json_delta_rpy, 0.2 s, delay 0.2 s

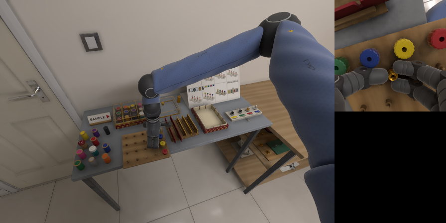R 568 103 15, 0 1 -100, -100 0 0, 5, tips 0 -14 158, 15 13 160, -15 12 160. Base. Head 4 43. Camera 139 4 655, 72 5 -69, 7 -100 0

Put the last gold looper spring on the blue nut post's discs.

{"arm": {"position": {"x": 7.2, "y": -16.2, "z": 27.4}, "rotation": {"roll": -0.4, "pitch": 0.0, "yaw": -1.0}, "grip": 0.00, "index": {"index_x": 0.0, "index_y": -1.9, "index_z": -0.2}}}
